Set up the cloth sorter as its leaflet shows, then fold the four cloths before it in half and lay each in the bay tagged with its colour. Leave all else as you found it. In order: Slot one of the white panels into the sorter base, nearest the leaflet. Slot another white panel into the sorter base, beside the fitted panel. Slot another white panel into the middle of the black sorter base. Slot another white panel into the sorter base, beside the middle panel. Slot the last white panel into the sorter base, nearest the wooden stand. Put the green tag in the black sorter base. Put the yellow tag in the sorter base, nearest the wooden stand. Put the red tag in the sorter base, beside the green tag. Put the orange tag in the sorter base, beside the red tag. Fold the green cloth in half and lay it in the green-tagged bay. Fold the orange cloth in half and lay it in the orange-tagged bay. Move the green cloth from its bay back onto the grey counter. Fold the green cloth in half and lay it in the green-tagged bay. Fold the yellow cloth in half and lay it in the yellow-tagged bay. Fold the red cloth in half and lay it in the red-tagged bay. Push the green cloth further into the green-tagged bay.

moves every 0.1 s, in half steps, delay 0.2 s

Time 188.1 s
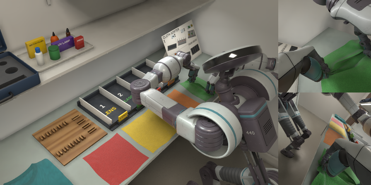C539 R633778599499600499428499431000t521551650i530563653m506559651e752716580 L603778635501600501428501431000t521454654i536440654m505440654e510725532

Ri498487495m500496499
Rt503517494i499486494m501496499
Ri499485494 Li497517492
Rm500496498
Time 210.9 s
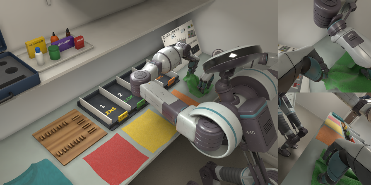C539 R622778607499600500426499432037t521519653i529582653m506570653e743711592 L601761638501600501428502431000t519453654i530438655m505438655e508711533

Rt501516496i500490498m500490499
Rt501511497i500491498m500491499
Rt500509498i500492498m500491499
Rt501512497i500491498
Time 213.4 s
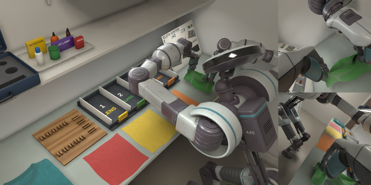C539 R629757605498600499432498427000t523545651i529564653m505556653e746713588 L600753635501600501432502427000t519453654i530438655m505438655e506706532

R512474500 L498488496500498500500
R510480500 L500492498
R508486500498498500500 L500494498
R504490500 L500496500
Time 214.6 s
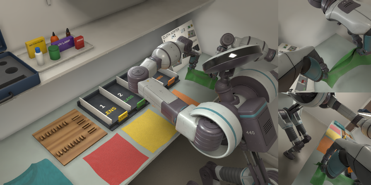C539 R633749605498600498434497425000t523545651i529564653m505556653e747715586 L600749634501600501433502425000t519453654i530438655m505438655e505704531

R482494484498500502500 L482496482502498498500
R470490474 L468492474504498496500
R462490466496500504500 L458490466504500496500
R452488458494500506500 L450486456506500494500e442506448
R446486454494500506500 L444486450506500494500e436506438
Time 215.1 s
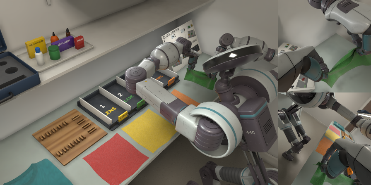C539 R629748602497600497434496425000t523545651i529564653m505556653e746714588 L597749631502600503434504425000t519453654i530438655m505438655e501704527

R440484454494500506500 L436484452506500494500e440510438
R434486458494500506500 L432486458504502494500e442514434
R430488468494500506500 L426488468504502494500e448514436
R426490478494500506500 L424490476502500496500
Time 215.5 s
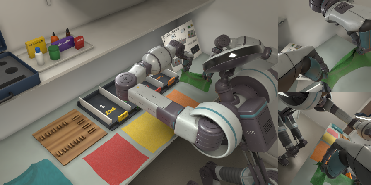C539 R618745593494600493434491425000t523545651i529564653m505556653e742711593 L585746621506599508434510425000t519453654i530438655m505438655e488705515

R424494488494500506500 L422494488502500496500
R422496498 L420496497502500496500
R420496507498500504500 L420498507
R420498513498500504500 L422500514500500498500e484508474
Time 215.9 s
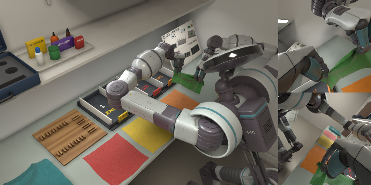C539 R603743587491599489435486426000t523545651i529564653m505556653e732704604 L570743616509599511434515426000t519453654i530438655m505438655e479709502

R422500520 L422500520
R424500522e432478546 L424500522502500500500
R424500522500502502500e432480540 L424500522
R422502522498502502500 L422500522
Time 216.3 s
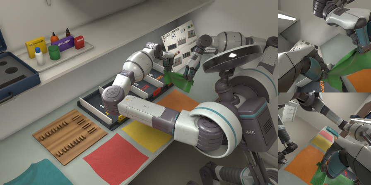C539 R586742589490599487435484426000t523545651i529564653m505556653e717696614 L553743618511599512435516426000t519453654i530438655m505438655e475711496

R422500524 L422500520
R428500522500500504500 L428500520e498504494
R454500514 L456500512502500498500e498500496
L486500504e498498498
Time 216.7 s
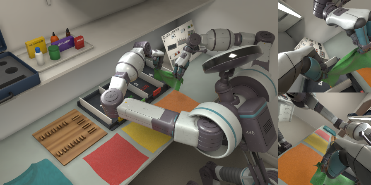C539 R570742593489598486435483426000t523545651i529564653m505556653e701691622 L537743622511599513434517426000t519453654i530438655m505438655e474714494

L502500500
L504496500500498502500
hold
hold
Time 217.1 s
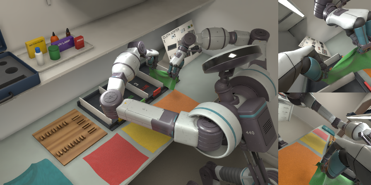C539 R564742594488598486435482426000t523545651i529564653m505556653e696690625 L531743623512598513434518427000t519453654i530438655m505438655e474714493

L498502500
hold
hold
R468500508 L470500510
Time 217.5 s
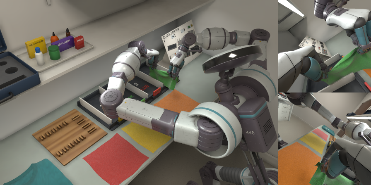C539 R564742594488598487435482426000t523545651i529564653m505556653e696690624 L531743623512598513435518426000t519453654i530438655m505438655e474714493

R436500518 L436500518
R418502521498500500500 L418502521
R420502521 L418504521502500498500
R424500520e426496520 L424500522e504502506
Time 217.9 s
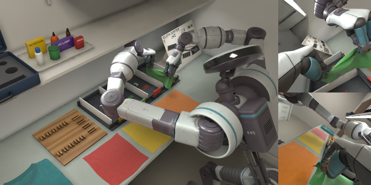C539 R556742597488598486435482426000t523545651i529564653m505556653e689688627 L522743625512598513435518426000t519453654i530438655m505438655e474715493

R426498520 L426500522e506496510
R424500520 L424500520e508496514
R422504518 L422506518e508496512
R422514506502500500500 L422514508498500502500
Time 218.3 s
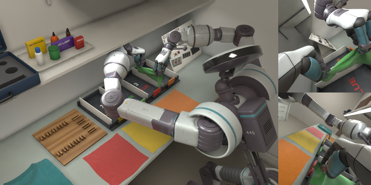C539 R539742600488598485435481426000t523545651i529564653m505556653e673686630 L506743629513598514435519426000t519453654i530438655m505438655e475716495

R428522494504500498500 L430522498496500504500
R444528482508502496500 L446530486494500508500
R460530476510502494500 L464532478492500510500
R476528476508500496500 L478526478494500508500
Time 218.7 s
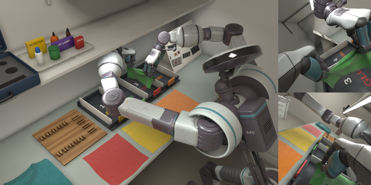C539 R523746601490599487435483426000t523545651i529564653m505556653e656685632 L490747630512599512435517426000t519453654i530438655m505438655e476716497

R484520482506500496500 L486520484496500506500
R492510490 L492512492
hold
R502500500
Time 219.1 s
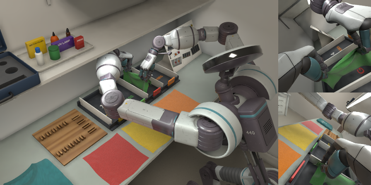C539 R518751596494599492434490425000t523545651i529564653m505556653e647683631 L486752625507599508434511426000t519453654i530438655m505438655e475716495

hold
hold
hold
hold
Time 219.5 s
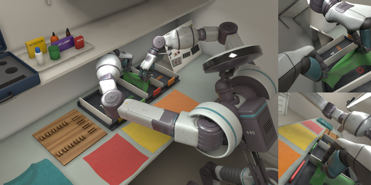C539 R519751596493599492434490426000t523545651i529564653m505556653e646683631 L486752625507599508434510426000t519453654i530438655m505438655e475717495

hold
hold
hold
hold
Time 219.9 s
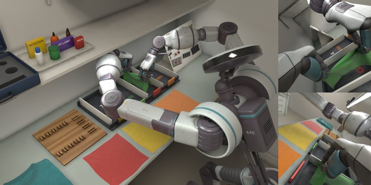C539 R519751596493599492434490426000t523545651i529564653m505556653e646683631 L485752625507599508434510426000t519453654i530438655m505438655e475716495

hold
hold
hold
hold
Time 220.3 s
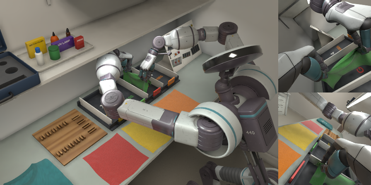C539 R519751596493599492434490426000t523545651i529564653m505556653e646683631 L485752625507599508434510426000t519453654i530438655m505438655e475716495

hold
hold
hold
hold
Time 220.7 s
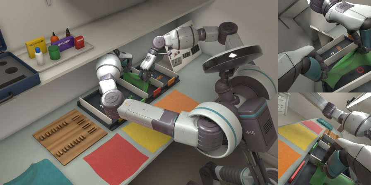C539 R519751596493599492434490426000t523545651i529564653m505556653e646683631 L485752625507599508434510426000t519453654i530438655m505438655e475716495

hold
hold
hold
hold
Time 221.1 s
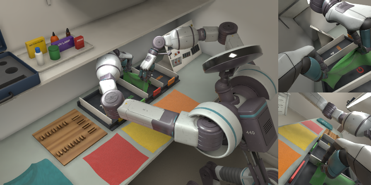C539 R519751596493599492434490426000t523545651i529564653m505556653e646683631 L485752625507599508434510426000t519453654i530438655m505438655e475716495

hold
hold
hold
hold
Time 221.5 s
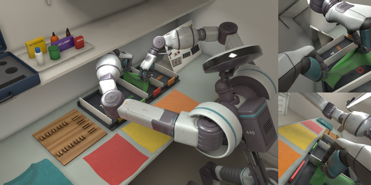C539 R519751596493599492434490426000t523545651i529564653m505556653e646683631 L485752625507599508434510426000t519453654i530438655m505438655e475716495

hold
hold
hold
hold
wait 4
